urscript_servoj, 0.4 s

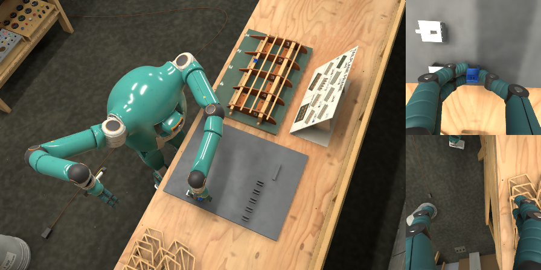R joints 101 131 -58 118 125 -110 10, 225 -455 236, 4 3 -100, 98 18 5, 126, tips 0 -75 146, 12 74 147, -12 74 147. L joints 117 6 -86 50 -72 84 84, 479 -158 31, 0 0 -100, 95 30 0, 14, tips 0 15 144, 12 -16 146, -12 -16 146. Torso joints 467. Base. Camera 911 -470 1681, -35 30 -89, 73 68 -6
servoj([1.7669, 2.2844, -1.0048, 2.0600, 2.1834, -1.9260, 0.1704]) # right
rq_move(0) # right
set_thumb([0.000, -0.075, 0.146]) # right
set_index([0.012, 0.074, 0.147]) # right
set_middle([-0.012, 0.074, 0.147]) # right
servoj([2.0399, 0.1015, -1.5058, 0.8761, -1.2644, 1.4739, 1.4728]) # left
rq_move(227) # left
set_thumb([0.000, 0.015, 0.144]) # left
set_index([0.012, -0.016, 0.146]) # left
set_middle([-0.012, -0.016, 0.146]) # left
set_torso([0.467])
set_base([0.000, 0.000, 0.0000])

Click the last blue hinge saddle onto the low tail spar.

servoj([2.0528, 0.1102, -1.4982, 0.8819, -1.2576, 1.4862, 1.4747]) # left
rq_move(255) # left
set_thumb([0.000, -0.009, 0.132]) # left
set_index([0.012, 0.005, 0.137]) # left
set_middle([-0.012, 0.005, 0.137]) # left
